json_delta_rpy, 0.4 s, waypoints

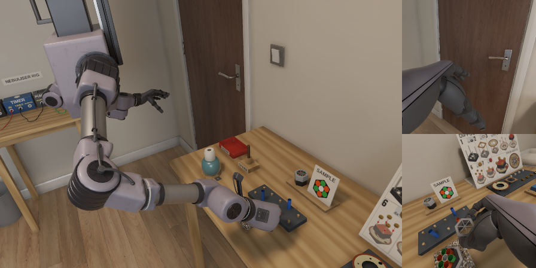R 432 -501 86, 31 61 -73, 81 -57 -14, 26, tips 15 18 124, 23 71 126, 5 45 63, -12 43 56, -28 40 51. L 287 328 159, 75 -15 -65, -48 -79 -38, 96, tips 15 12 123, 26 -105 124, 5 -106 125, -16 -106 122, -40 -102 103. Base. Camera 106 -1078 753, 22 84 -50, 95 -30 -10

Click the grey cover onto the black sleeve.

{"right": {"position": {"x": -2.6, "y": 11.4, "z": 4.0}, "rotation": {"roll": 0.0, "pitch": -0.2, "yaw": 4.2}, "grip": 0.12, "thumb": {"thumb_x": 3.2, "thumb_y": 18.1, "thumb_z": -3.1}, "index": {"index_x": -1.0, "index_y": -17.4, "index_z": -4.3}, "middle": {"middle_x": 0.0, "middle_y": 0.0, "middle_z": -0.1}, "ring": {"ring_x": 0.2, "ring_y": -0.7, "ring_z": 0.0}, "little": {"little_x": 0.4, "little_y": -0.7, "little_z": 0.0}}, "left": {"position": {"x": 0.3, "y": -0.2, "z": 0.0}}, "base": {"forward": 0.0, "left": -0.1, "turn_left": 0.0}}
